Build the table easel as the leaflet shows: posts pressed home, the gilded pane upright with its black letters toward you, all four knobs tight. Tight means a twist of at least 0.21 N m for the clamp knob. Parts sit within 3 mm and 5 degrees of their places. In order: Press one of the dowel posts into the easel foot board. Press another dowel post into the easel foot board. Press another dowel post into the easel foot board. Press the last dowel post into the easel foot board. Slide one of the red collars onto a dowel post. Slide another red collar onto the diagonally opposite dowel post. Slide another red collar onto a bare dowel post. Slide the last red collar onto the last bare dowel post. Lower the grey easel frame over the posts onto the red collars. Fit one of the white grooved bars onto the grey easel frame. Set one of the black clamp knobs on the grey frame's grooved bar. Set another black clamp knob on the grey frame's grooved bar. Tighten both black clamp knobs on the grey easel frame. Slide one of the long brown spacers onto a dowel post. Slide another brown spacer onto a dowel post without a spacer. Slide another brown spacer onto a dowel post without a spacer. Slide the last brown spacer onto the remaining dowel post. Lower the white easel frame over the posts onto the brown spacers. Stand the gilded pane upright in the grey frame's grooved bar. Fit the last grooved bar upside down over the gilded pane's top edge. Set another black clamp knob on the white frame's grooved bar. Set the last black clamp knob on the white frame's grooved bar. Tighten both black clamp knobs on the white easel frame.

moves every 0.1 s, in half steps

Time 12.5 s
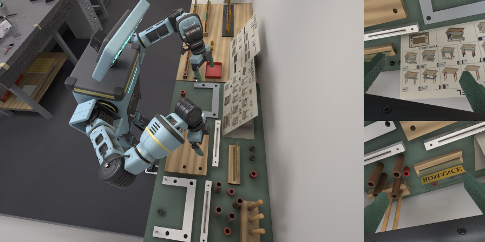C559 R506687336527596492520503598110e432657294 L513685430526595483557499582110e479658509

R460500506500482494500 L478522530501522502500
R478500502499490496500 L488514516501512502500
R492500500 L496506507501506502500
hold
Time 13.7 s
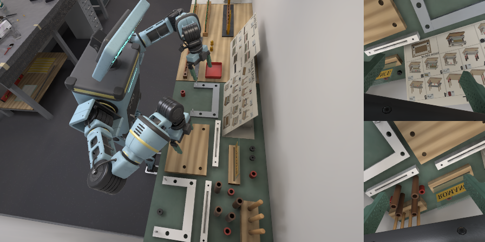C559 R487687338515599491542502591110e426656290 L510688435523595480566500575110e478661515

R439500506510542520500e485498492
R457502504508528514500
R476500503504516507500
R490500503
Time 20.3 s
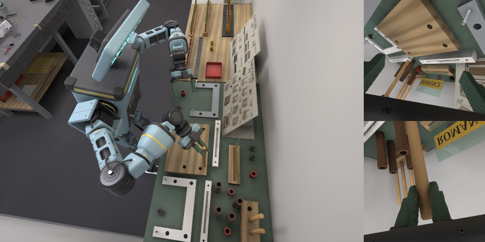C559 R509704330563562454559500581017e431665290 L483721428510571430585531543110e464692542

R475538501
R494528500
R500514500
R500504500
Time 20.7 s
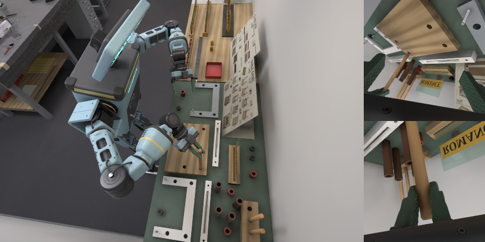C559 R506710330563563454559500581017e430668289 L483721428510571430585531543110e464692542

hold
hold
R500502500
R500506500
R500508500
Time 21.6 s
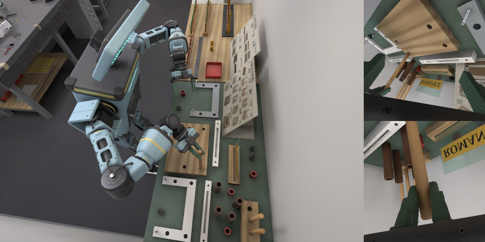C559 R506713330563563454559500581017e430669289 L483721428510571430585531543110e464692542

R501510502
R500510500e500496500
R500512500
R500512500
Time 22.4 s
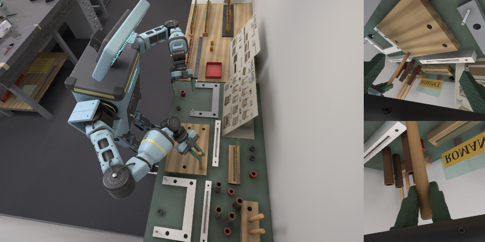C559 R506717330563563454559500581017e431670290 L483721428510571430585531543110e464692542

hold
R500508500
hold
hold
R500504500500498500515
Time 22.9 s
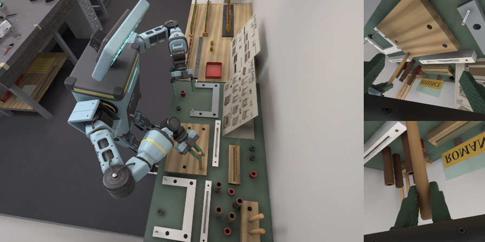C559 R506718330563562454559500581017e431670290 L483721429510571430585531543110e464692542

R498500501 L502502499
R492486507 L500510500
R479470515500502500506 L498526501501502502500
R468452518500502500500 L498550501499502504500
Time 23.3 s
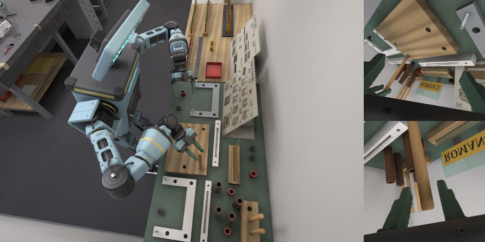C559 R503715331563562454559500581038e430669290 L483724428509571431585531543110e463693542

R467438508500504500500 L500568500499502504500
R498436459500518500500 L500568500499502504500
R534446411500536500500 L500558500499502504500
R551462385500546500500 L502540499
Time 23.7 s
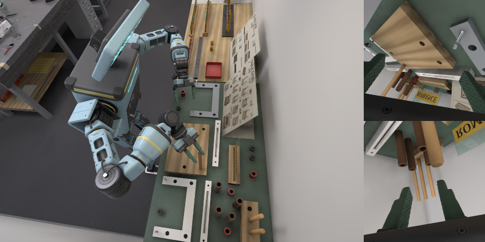C559 R504701320554562443573500569038e428665289 L483739429505571430584535541110e462700542

R554476380500552500500e513490509 L502526499
R552496380500552500500e526492517 L500512500
R549512385498550501500
R542520402498544501500
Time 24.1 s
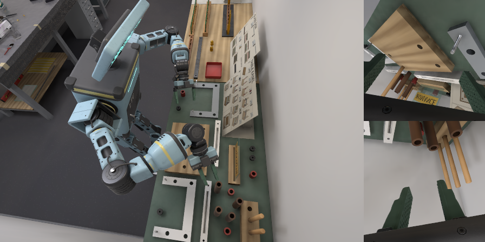C559 R515701295528563428593500537038e433664292 L483741428505571430584535541110e461702542

R533522421499534498500
R522518448499524498500
R514512469498514501500
R506506486498506501500
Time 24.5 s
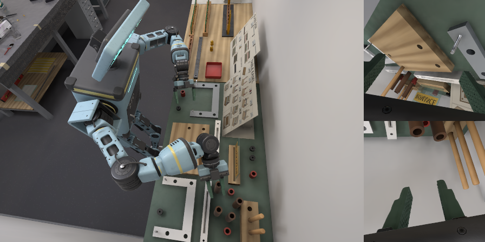C559 R520704285516563424598501521038e439666296 L483741428505571430584535541110e461702542

hold
hold
hold
B500498501
B502494506
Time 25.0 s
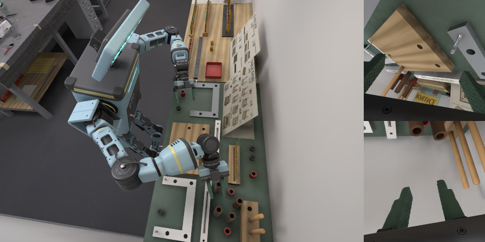C559 R520704285516563424598500521038e439666296 L483741428505571430584535541110e461702541

B504487512
B506480517
R503504495 B507474522
B509470525
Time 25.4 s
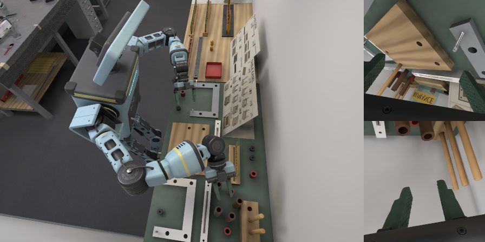C559 R527704284520562424597500525038e447666290 L484741426508571430583535545110e457702537

B510468528
B510467529
B510468529
B510470527
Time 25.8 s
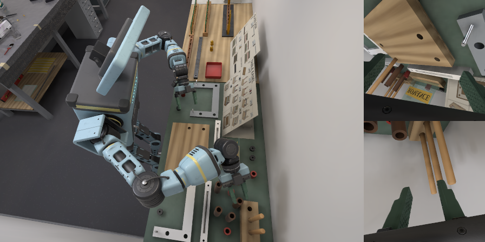C559 R543704281527563427594500535038e461666281 L487741418515571431578535552110e450702528

B509473523
B507478519
B505484514
B502490509
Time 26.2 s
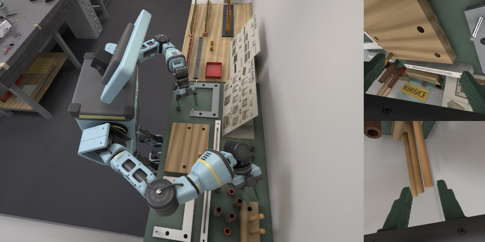C559 R554704280531563429592500540038e472666276 L489741414519571432575535557110e446702521

hold
hold
hold
hold
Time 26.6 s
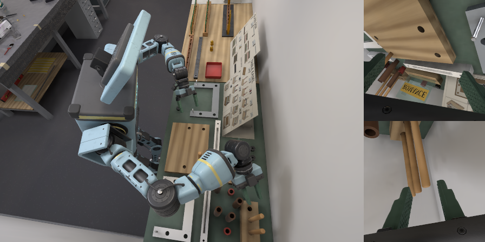C559 R554704281532562429591500541038e473666275 L489741414519571432574535557110e445702520

hold
hold
hold
hold
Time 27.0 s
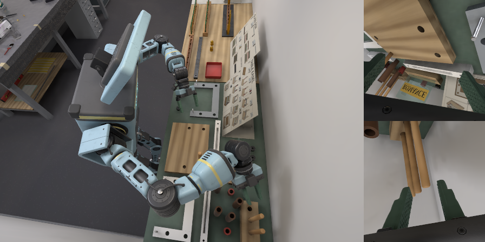C559 R554704281532563429591500541038e473666275 L489741414519571432574535557110e445702520

R503508491
R508518479
R513528467
R515532460
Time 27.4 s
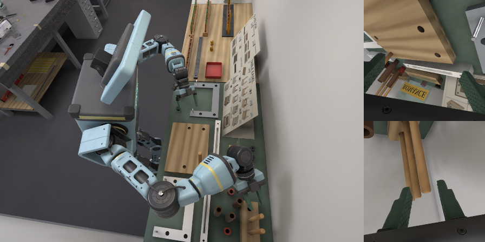C559 R556708275531563429591500541038e472668275 L489741414519571432574535557110e445702520

R514532462
R513528467
R512528471
R512526471
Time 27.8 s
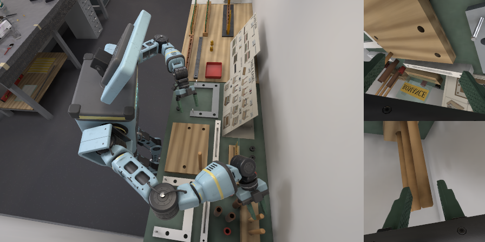C559 R559715268531563429591501541038e472671274 L489741414519571432574535557110e445702520

R510522476
R506514484
R504506493
hold
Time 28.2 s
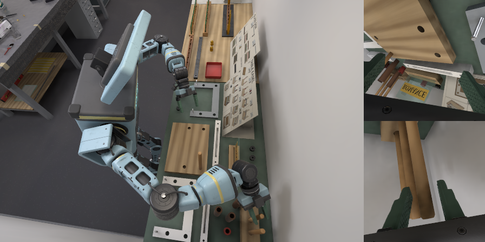C559 R561717265531563429591501541038e472673273 L489741414519571432574535557110e445702520

hold
hold
R500500500500500500462
hold
hold
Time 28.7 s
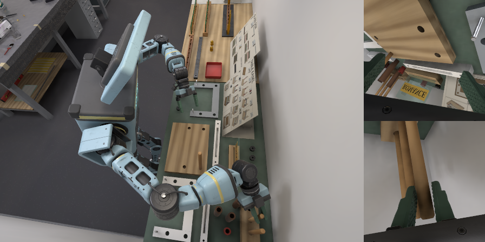C559 R561717265531563429591501541018e472673274 L489741414519571432574535557110e445702520

hold
hold
hold
R500492500
R500476500
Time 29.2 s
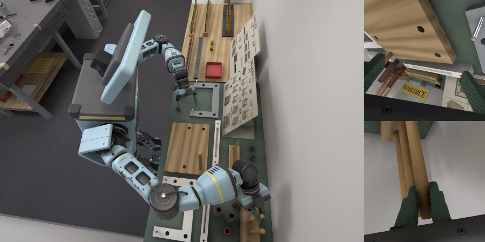C559 R561716265531563429591501541017e472673274 L489741414519571432574535557110e445702520

R500450500
R500424500
R500406500
R501394502500498500500
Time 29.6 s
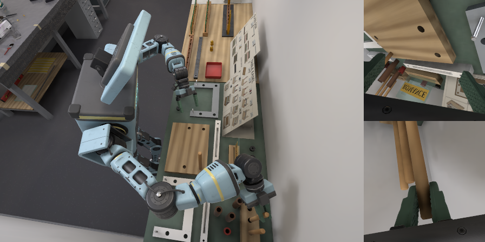C559 R561699265531563429591501541017e471667274 L489741414519571432574535557110e445702520

R499386504500494500500
R499378511500488500500
R491390534500478500500
R477416570500466500500
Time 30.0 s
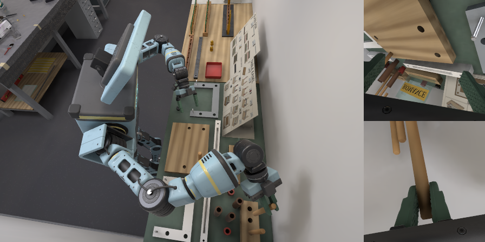C559 R559674271540563434585501552017e469658274 L489741414519571432574535557110e445702520

R467448598498462499500e469474480
R461478614500462500500
R459498623501464502500
R458502625500466500500
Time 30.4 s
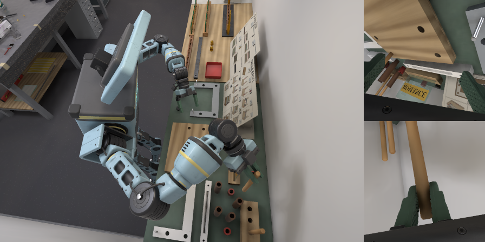C559 R550670296558562447567501574017e464654271 L489741414519571432574535557110e445702520

R458502623500466500500
R456502624501466502500
R456506626501464502500
R456512626502464499500e513482523
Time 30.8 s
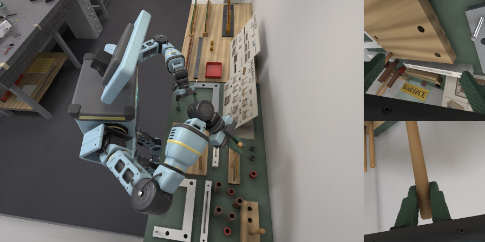C559 R540670323569562464545502589017e466652274 L489741414519571432574535557110e445702520

R456520626502464499500
R456526624501464502500
R457538621501464502500
R458542619500464500500
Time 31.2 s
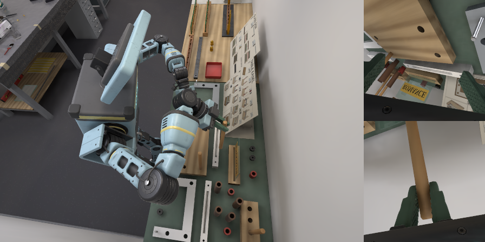C559 R530677349577562484519502598017e471650281 L489741414519571432574535557110e445702520

R458550617500464500500
R457556615501464502500
R458562611502468501500e536510552
R459566606502472499500e538512564
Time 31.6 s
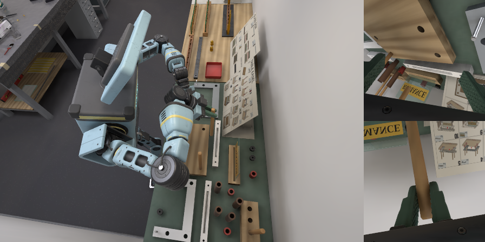C559 R521689374578562504494501600017e479651292 L489741414519571432574535557110e445702520

R459566602500478500500e539514576
R463560594500486500500
R470560576501492502500
R479560550
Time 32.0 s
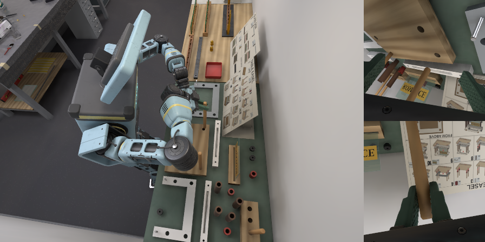C559 R513703393577563512485501599017e487655309 L489741414519571432574535557110e445702520

R489550526500498500500
R496536507
R498522501
hold
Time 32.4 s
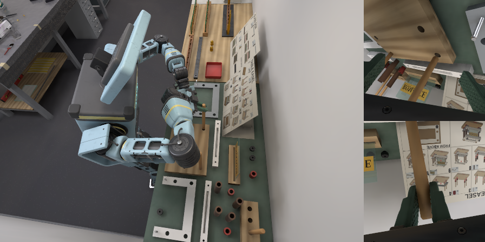C559 R512710395577563512484500599017e489660314 L489741414519571432574535557110e445702520

hold
hold
R502502499
R500506500
R500510500
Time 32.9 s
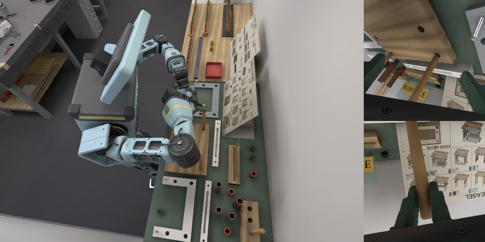C559 R512711395577563512484500599017e489660314 L489741414519571432574535557110e445702520

R500512500
R500512500
R500510500
R500510500
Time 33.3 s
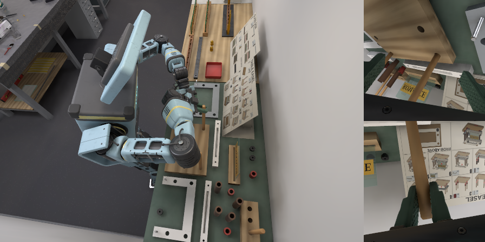C559 R512713395577563512484500599017e490662314 L489741414519571432574535557110e445702520

R500512500
R500512500
R500510500
R500510500
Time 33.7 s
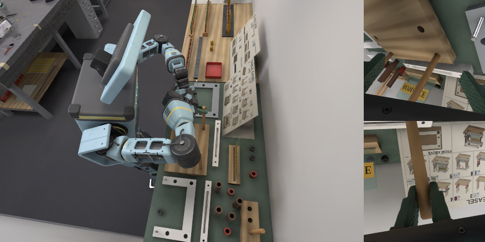C559 R512716395577563512484500599017e490663315 L489741414519571432574535557110e445702520

R500510500
R500512500
R500512500
R500508500
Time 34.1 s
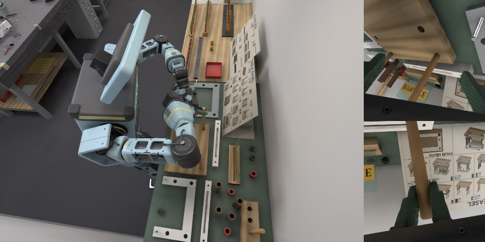C559 R512717395577563512484500599017e490664315 L489741414519571432574534557110e445702520

hold
hold
R500504500500500500515
R498500501
R489490499
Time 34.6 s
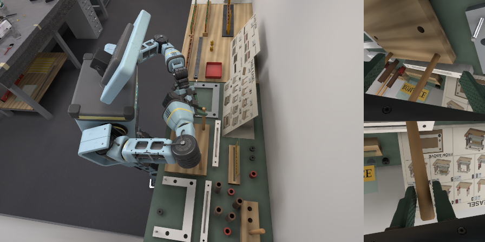C559 R512718395577563512484500599031e491665315 L489741414519571432574535557110e445702520

R475474495500500500506
R458460485
R454452472
R486462438500506500500
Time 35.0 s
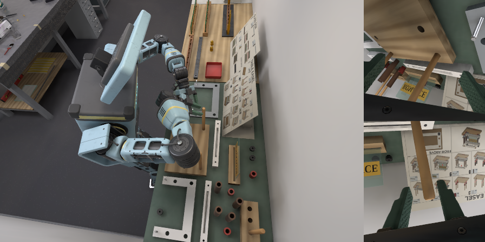C559 R504710392577563512484500599037e489659313 L489741414519571432574535557110e445702520

R525480403501514502500
R549490383499526504500
R554494380499534504500
R554494381499542504500
